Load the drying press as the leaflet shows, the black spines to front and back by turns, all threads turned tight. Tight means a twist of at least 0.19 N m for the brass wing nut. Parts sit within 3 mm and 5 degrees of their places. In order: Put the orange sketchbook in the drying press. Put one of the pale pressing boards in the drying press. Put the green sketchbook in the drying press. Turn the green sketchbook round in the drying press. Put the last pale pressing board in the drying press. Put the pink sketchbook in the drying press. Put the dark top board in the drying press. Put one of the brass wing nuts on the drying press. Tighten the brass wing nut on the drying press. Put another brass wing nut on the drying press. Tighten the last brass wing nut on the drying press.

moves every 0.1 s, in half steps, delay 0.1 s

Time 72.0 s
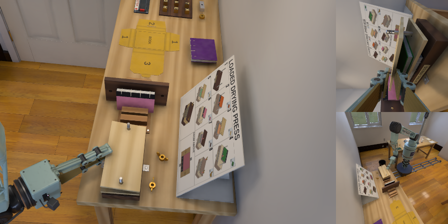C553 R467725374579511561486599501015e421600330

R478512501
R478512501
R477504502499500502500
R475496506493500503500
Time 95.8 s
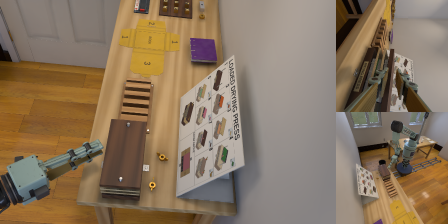C553 R461719375580512559514401502023e415590333

R512450507472498511500
R520452506471498512503
R529452506468500513500
R535454505465500514500
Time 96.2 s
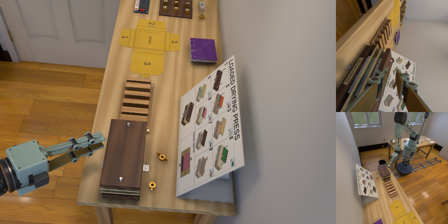C553 R466708376578530556520405523025e401564330

R541454507463500514506
R549456505463500517500
R553462510464500520503
R556470509464500520500
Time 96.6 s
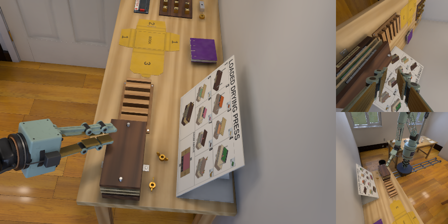C553 R474700378574547548527414544033e383543326

R558480508466502521504
R561490508468502525500
R562500511470502526505
R560512510471500527500
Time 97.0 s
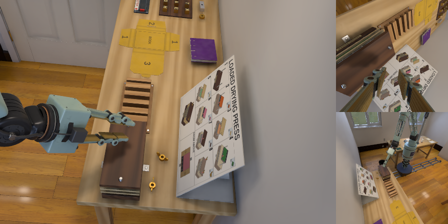C553 R487696380564568535539432562041e377538327

R555524511473500528503
R556534509476500527500
R554540508477500528504
R557548500481500530500
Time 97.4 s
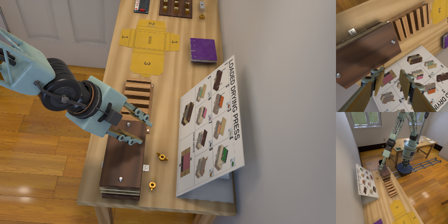C553 R499702383547586520550455574049e385547332

R548556502481498530500
R542562508484498530500
R539562506485498528500
R533564504488496526500
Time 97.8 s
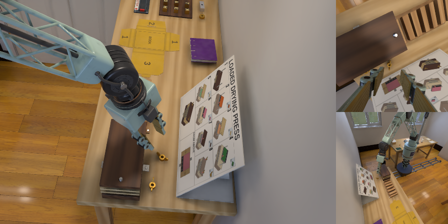C553 R509713384524597508558479579050e401569338

R530566505492496524503
R526570504493498522500
R523576505494498520500
R515562502497498512500
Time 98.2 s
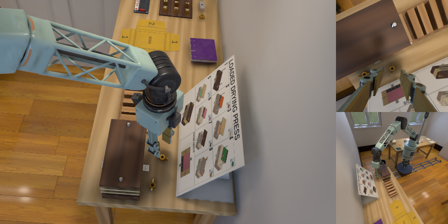C553 R515727384505600501558496581053e414596342

R509542501498498506500
R502518501
R500510500
hold
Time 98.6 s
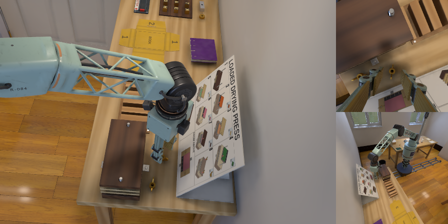C553 R517735385499600500557501582053e417604343

R500498500
R500502500500500500492
R500508500
R502514501500498500489
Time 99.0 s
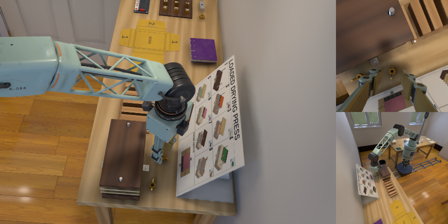C553 R517735385500600500557500582046e417604343

R502526501
R500532500
R501530498
R500520500
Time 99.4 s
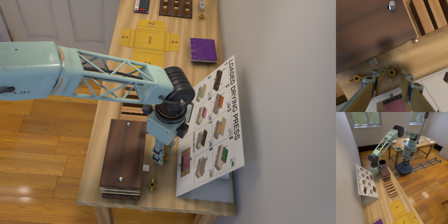C553 R517740385500600500556500583042e418607343

R500508500
R500502500
hold
R500500500500500500468
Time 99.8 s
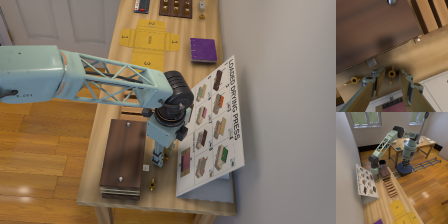C553 R517742385500600500556500583042e419608343

hold
hold
hold
hold
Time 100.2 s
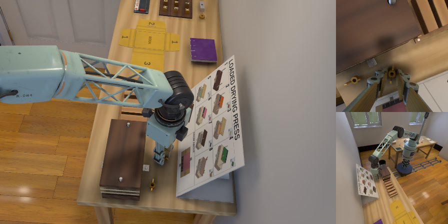C553 R517742385500600500556500583020e419608343

hold
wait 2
R500486500
R499466502
R496432502
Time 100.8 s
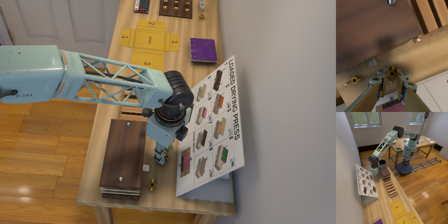C553 R517739385500600500556500583020e418606343

R490412505500502500500
R476396511500504500500
R462400519499504502500
R444410529498506503500
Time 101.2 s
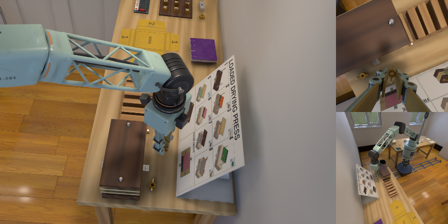C553 R514721386502600501558499581020e411590342

R430426536498508503500
R417446542498508503500
R411470543500510504500
R421498540500510504500
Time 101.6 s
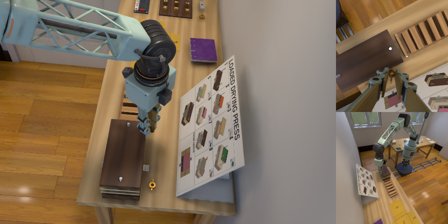C553 R498707394502600500563499578020e399573346

R438516532500506504500
R464522520501504503500
R484518507
R497510501
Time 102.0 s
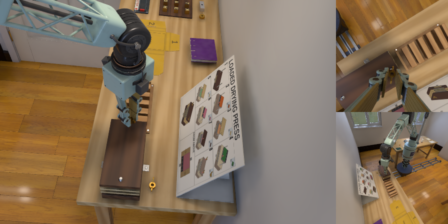C553 R487710400501600500566500575020e395569350

hold
hold
hold
R499504502
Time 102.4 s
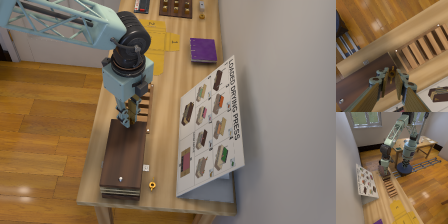C553 R487710400500600500566500575020e396570349

R497508501
R498512499
R500512500
R500510500
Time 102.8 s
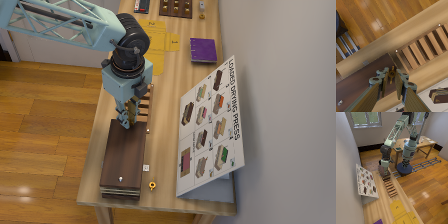C553 R487713400500600500566500575020e396571350

R499506502500506500500
R500504500500534500500
R500504500500564500500
R500504500500578500500
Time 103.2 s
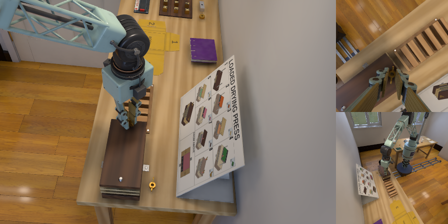C553 R487713400500600500582500557020e396571350

R500504500500580500500
R500504500500582500500
R500504500500582500500
R500504500500584500500
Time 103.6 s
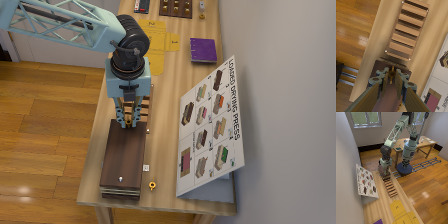C553 R487713400500600500600500493020e396571350

R502504501500578500500
R502500501500550500500
R502496501
R502494501
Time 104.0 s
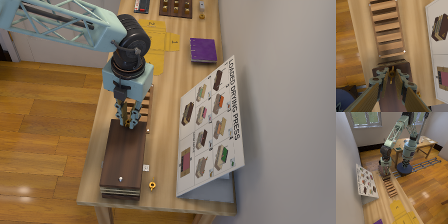C553 R486713400500600499593500464020e396572350

hold
hold
R502494501501500498510
R502494501500500500507
hold
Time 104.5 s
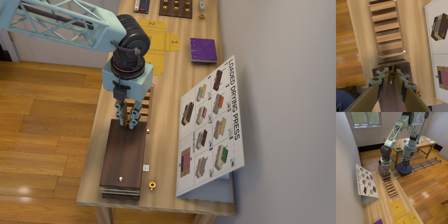C553 R487712400500600499593500464027e396571350

hold
R500498500
R500490500
R500482500
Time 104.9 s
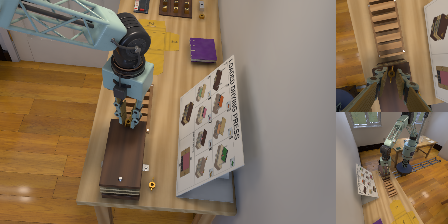C553 R487711400500600499593500464027e396571350

R500476500
R497480501
R494486501
R489494503500500500473
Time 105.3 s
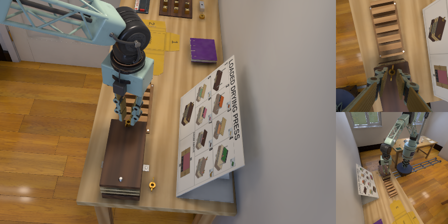C553 R486707400500600499593500464027e395569349

R484498507
R481502507
R480508509
R482514505
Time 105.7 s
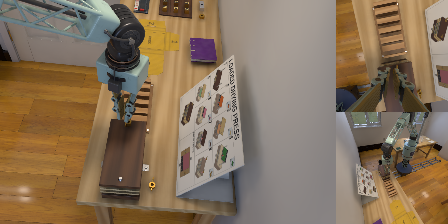C553 R482708402500600499593500464000e392567350

R488520504
R493522503
R499520502
R506516513502504501500
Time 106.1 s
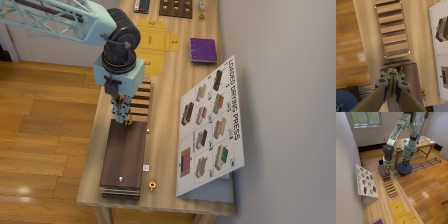C553 R481712402500600499593500463000e393568351

R516508531500508500500
R528504534500510500500
R541502514500512500500
R553500491501512498500
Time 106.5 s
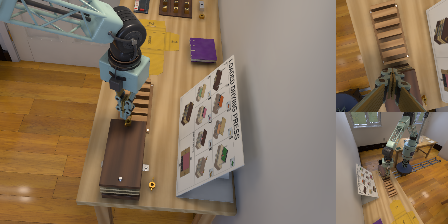C553 R488713407499600499590500456000e396575355

R554502478501512498500
R538502465501512498500
R511500453501512498500
R485500448501512498500
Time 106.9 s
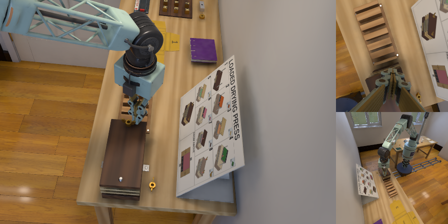C553 R494713401499600499586500449000e401578350

R473498450501512498500
R466498460500510500500
R457498478500512500500
R451500502497512501500
